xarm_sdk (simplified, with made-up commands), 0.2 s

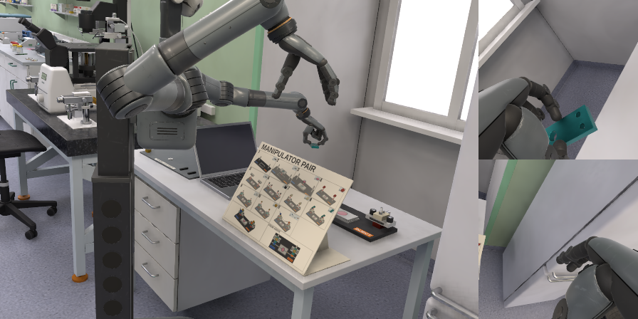R 337 -449 531, 0 1 -100, 98 -19 0, 96, tips 17 -13 122, 29 106 123, 6 107 125, -18 107 121. L 704 509 138, -1 -1 -100, -100 2 1, 14, tips 17 -26 108, 26 -67 109, 6 -45 63, -14 -43 56. Base. Camera 24 -1469 715, 16 94 -31, 99 -15 7
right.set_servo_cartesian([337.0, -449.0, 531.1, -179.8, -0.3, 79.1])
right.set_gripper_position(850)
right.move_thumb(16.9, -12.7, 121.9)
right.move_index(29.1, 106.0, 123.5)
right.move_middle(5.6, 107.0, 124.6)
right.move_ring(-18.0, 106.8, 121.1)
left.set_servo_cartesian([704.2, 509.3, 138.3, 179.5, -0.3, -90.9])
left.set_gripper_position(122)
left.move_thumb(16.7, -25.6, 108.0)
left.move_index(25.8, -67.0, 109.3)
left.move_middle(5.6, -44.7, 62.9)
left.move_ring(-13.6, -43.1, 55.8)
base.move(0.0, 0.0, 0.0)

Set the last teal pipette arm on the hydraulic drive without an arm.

right.set_servo_cartesian([336.4, -449.5, 531.0, -179.8, -0.3, 79.1])
right.move_thumb(16.8, -12.7, 121.9)
right.move_index(29.1, 105.9, 123.5)
left.set_servo_cartesian([704.0, 509.1, 138.5, 179.5, -0.3, -90.9])
left.set_gripper_position(1)
left.move_thumb(19.7, -39.6, 101.9)
left.move_index(24.8, -53.0, 102.3)
left.move_middle(5.6, -44.8, 63.0)
left.move_ring(-13.4, -43.2, 55.8)
base.move(0.0, 0.0, -7.2)
